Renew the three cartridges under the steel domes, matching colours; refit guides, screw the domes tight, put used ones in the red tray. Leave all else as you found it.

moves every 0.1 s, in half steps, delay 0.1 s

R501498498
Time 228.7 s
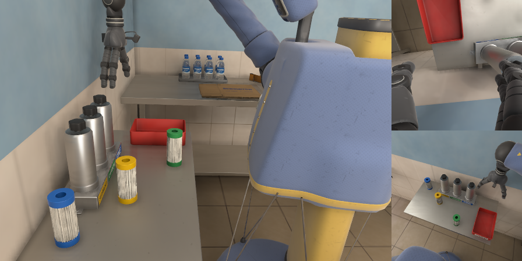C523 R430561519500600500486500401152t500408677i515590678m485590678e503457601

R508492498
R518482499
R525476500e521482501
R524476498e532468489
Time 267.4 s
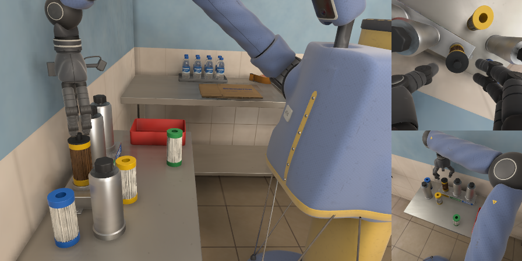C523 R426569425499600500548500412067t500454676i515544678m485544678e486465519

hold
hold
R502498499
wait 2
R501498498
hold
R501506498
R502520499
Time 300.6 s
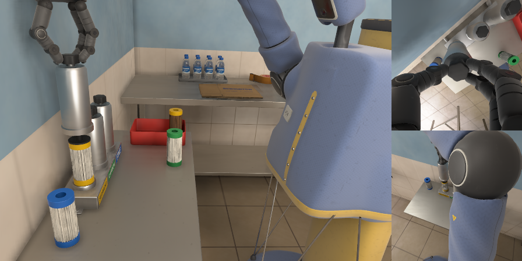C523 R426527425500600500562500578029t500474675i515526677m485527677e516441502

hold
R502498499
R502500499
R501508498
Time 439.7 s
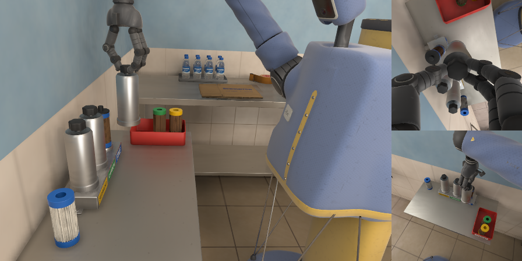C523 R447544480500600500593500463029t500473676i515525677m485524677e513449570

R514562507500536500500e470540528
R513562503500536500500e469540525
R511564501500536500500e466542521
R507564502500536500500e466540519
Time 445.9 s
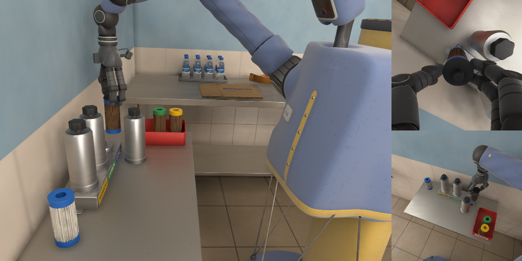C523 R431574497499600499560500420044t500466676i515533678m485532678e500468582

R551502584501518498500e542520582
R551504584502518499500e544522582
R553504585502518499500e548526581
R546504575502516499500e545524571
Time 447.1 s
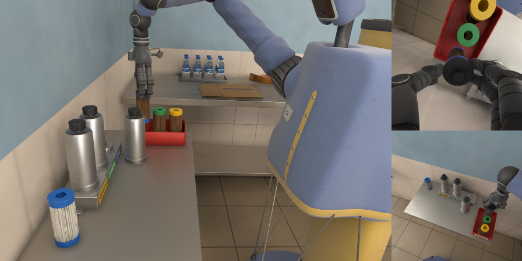C523 R450576530500600500540500408044t500466676i515533678m485532678e519476613

R502554499
R501560498e482530511
R503552497e486524508
R504538499e490522509
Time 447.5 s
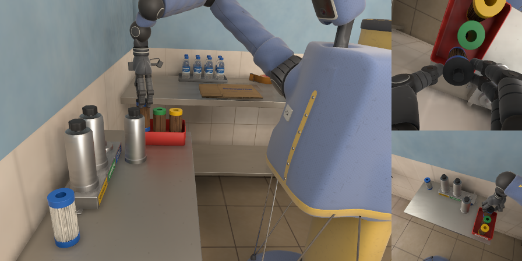C523 R450588530500600500540500408044t500466676i515533678m485532678e515481614

R502522499e494518508
R502512499e496512507
R501502498
hold
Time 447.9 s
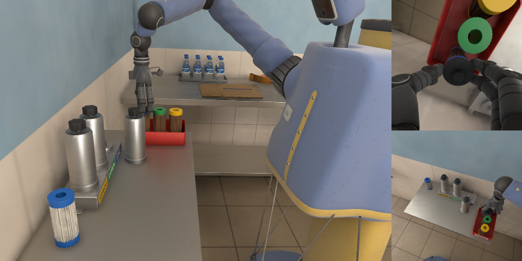C523 R450594530500600500540500408044t500466676i515533678m485532678e513484615

hold
hold
R501498498500506500500t500507499i500494499m500495499
R501498498500508500500t500499500i500499500m500499500
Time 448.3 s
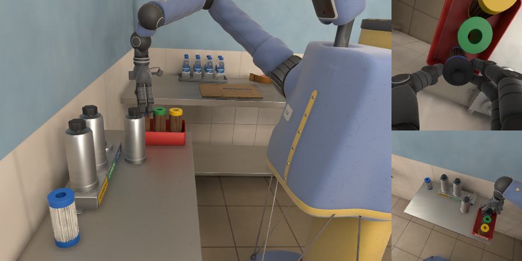C523 R450594530500600500539500408044t500466676i515533678m485532678e513484615

R504498499501506502500t500499500i500502500m500502500
R504494499t500498500i500503500m500503500
R501472498500500500500t500497500i500504500m500504500
R501448496t500492500i500508500m500509500
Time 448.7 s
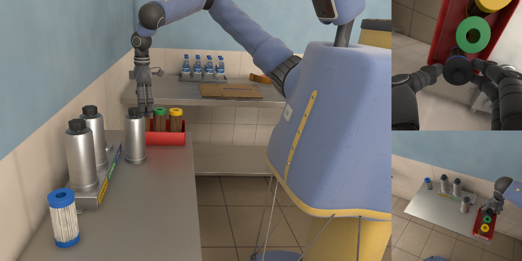C523 R450594530500600500536500407049t500464676i515536678m485535678e513484615

R505442488t500492500e514476492
R508448475500498500500e508472483
R511448447500496500500e495468466
R514444420500494500500e482462449
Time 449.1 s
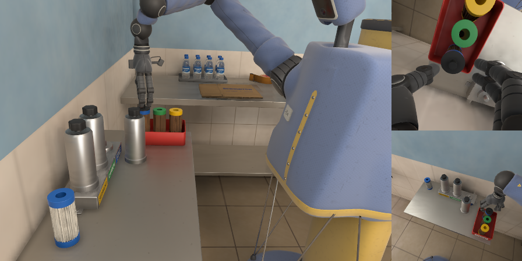C523 R451582526500600500537500407064t500456676i515542678m485542678e516479613

R514446403500492500500i500501500e477458436
R513450399500492500500e476460432
R511454400500492500500e474466430
R509458399499492498500e473470427
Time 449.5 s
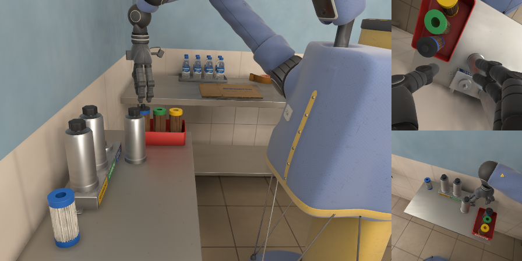C523 R453571505499600501542501409065t500455676i515543678m485543678e512469599

R504462396498494499500e472472423
R503466392498494501500e473476420
R500468390498492501500e472478416
R498472391498492501500e471482414
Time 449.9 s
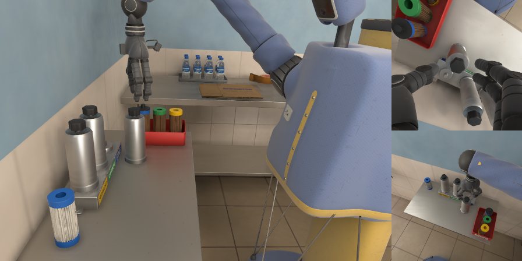C523 R454564483500600501547500412065t500455676i515543678m485543678e506461581

R497476393500492500500e471484414
R495480392498492501500e472490410
R490486391498494501500e474494410
R488488390498494501500e475496405
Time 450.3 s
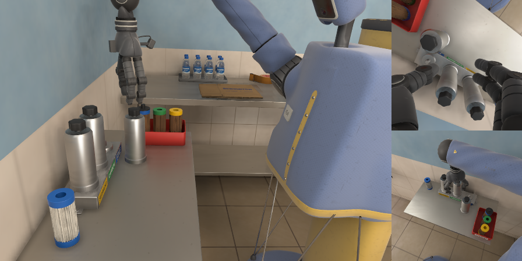C523 R452559459500600501552500414065t500455676i515543678m485543678e501456560

R486492390498492501500e477500403
R484496392498492501500
R482502393499492502500
R480506393499494502500
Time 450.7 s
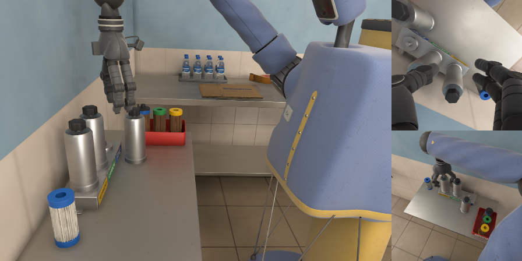C523 R448558435501600500556500417065t500455676i515543678m485543678e496455538

R478512392501494502500e483516395
R475518395500492500500e486520392
R473524397498492501500e485528396
R470532400499494502500e486536398
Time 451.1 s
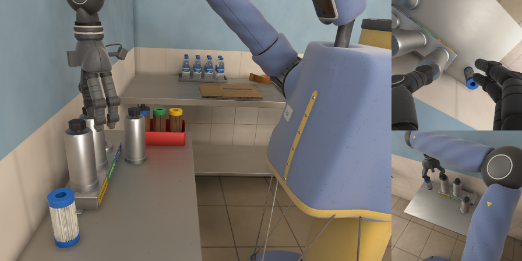C523 R443562412501600501561500421065t500455676i515543678m485543678e493458513

R467540405499494502500e486542400
R468548409499492502500
R468560417499492502500
R471570429499492502500
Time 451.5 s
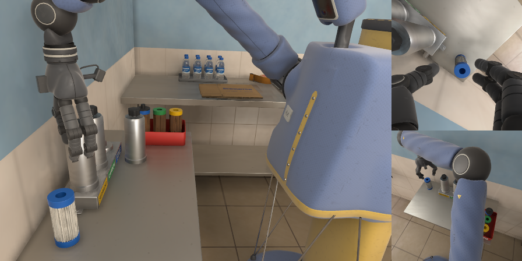C523 R435571392501600501565500424065t500455676i515543678m485543678e491467491

R479570452499494502500
R488560476499496502500
R496534493
hold
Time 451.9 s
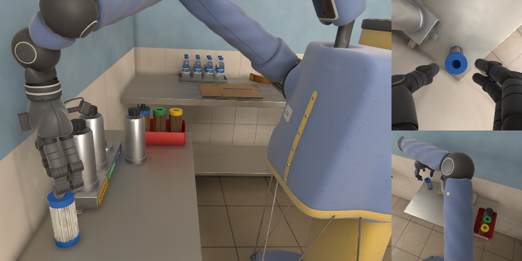C523 R431586383500600501568500427065t500455676i515543678m485543678e487478478

hold
hold
hold
hold
hold
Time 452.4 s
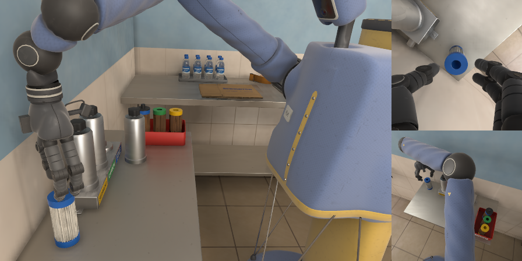C523 R431586383500600500568500427065t500455676i515543678m485543678e486478479

R501498502
hold
hold
hold
R500522500
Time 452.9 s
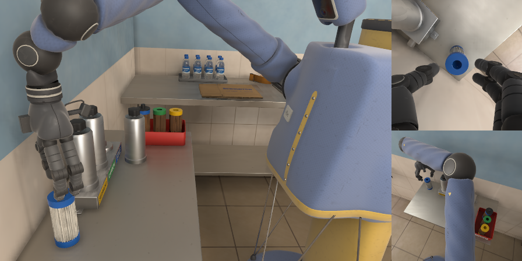C523 R430586383500600500568500427065t500455676i515543678m485543678e486478479

R498544501e484526496
R498544501
R502526499t500504500i500496500m500496500
R504512499t500512500i500488500m500488500
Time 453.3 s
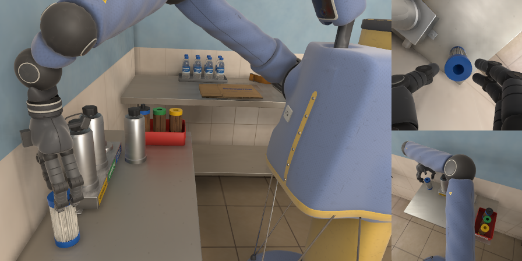C523 R430594383500600500568500427065t500455676i515543678m485543678e483482479

Ri500488500
Rt500511500i500489500m500489500
Rt500503500i500498500m500498500
Rt500508498i500495499m500495499
R502500501t500513496i500491497m500491497
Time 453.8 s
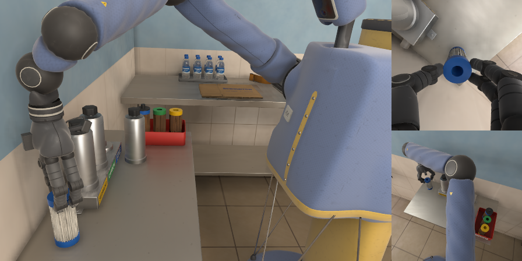C523 R430595383500600500568500427045t500465677i515533679m485533678e483483479

R502496501t500513496i500490497m500490497
R504484501t500515496i500487497m500488497
R509468504
R530456521i500488497
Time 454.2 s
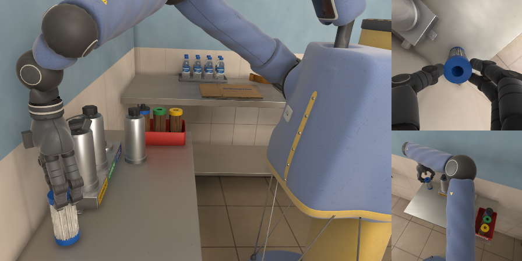C523 R430593383500600500568500427043t500467676i515533678m485532678e483482480

R552450542
R563446558e509452572
R565446566e512452577
R562444571e513456581
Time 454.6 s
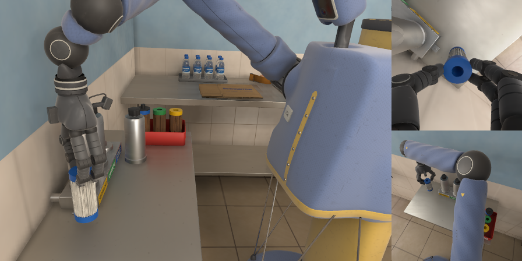C523 R443581395499600500568501427043t500467676i515532678m485532678e486470496

R558444574e515458583
R553442577e518460584
R546442581e522462583
R538442583e524466585
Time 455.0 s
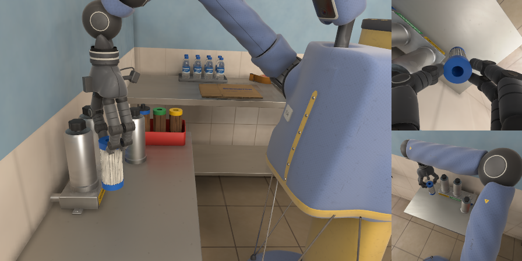C523 R453571410499600499568500427043t500467676i515532678m485532678e489463511

R530442585e528468584
R521440590e530470583
R513442590e531474581
R501446591e532476576
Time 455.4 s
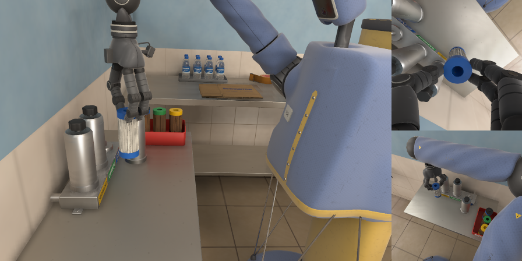C523 R459559429499600499568500427043t500467676i515532678m485532678e496455531

R491448593e533480572
R477454593e547470560
R466460592e556464547
R455466588e542476541
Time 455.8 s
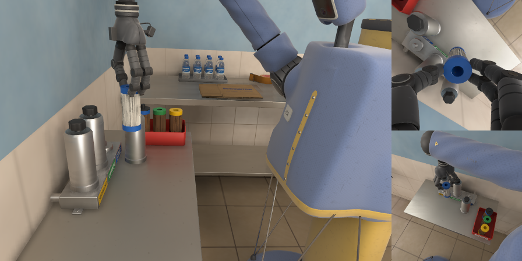C523 R455549449500600499568500427043t500467676i515532678m485532678e504449548

R446476586e520494536
R434492581e504506530
R429508576e493512522
R428526566e481520515
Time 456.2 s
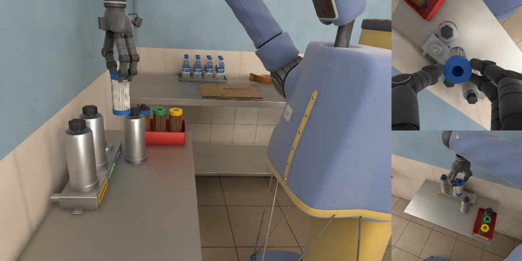C523 R443546468500600499568499427043t500467676i515532678m485532678e511447557

R430542556e467532515
R437562543e451548517
R447580535e447552518
R462592522e451552517
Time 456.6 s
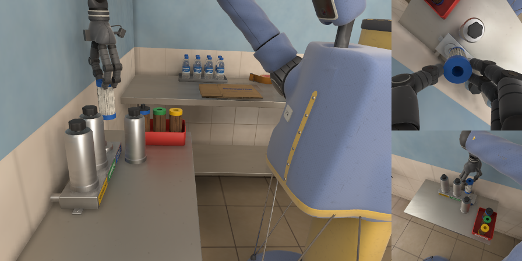C523 R428557480501600500568499427043t500467676i515532678m485532678e504453561

R478592512e456550514
R493572504e466540511
R499544498e477526508
R503518497
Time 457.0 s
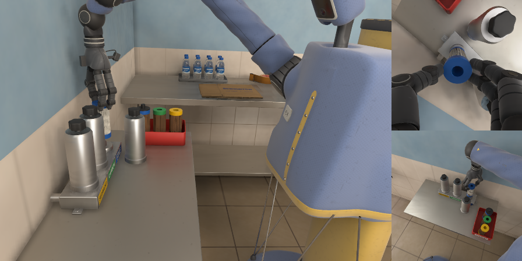C523 R423575483500600500568500427043t500467676i515532678m485532678e496463564

hold
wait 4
R503496497
hold
R503496497
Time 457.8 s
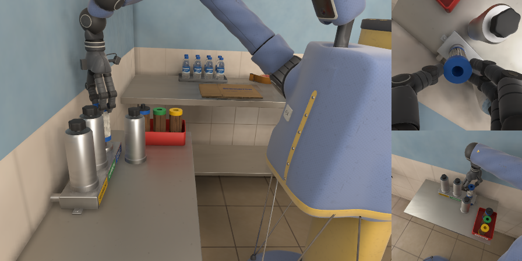C523 R423576483500600500568500427043t500467676i515532678m485532678e495464564

R503496497
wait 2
R499498498
R500500500
R500504500
R502508499
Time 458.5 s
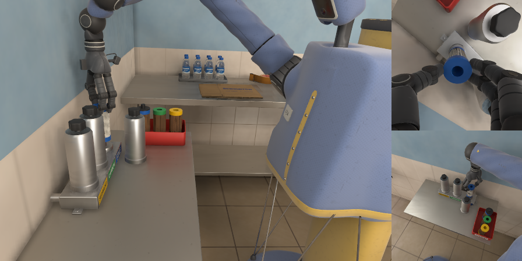C523 R423577483500600500568500427043t500467676i515532678m485532678e494464564

R501508498
R501508498
R503508497
R504508499
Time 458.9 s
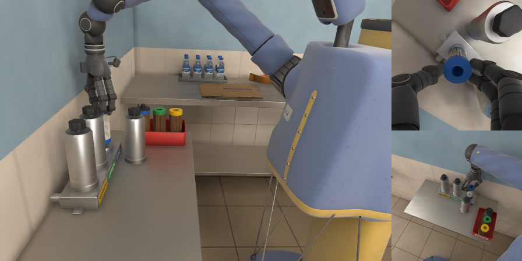C523 R422579483500600500568500427043t500467676i515532678m485532678e493465564

R502506499
R502508499
R503508497
R503504497
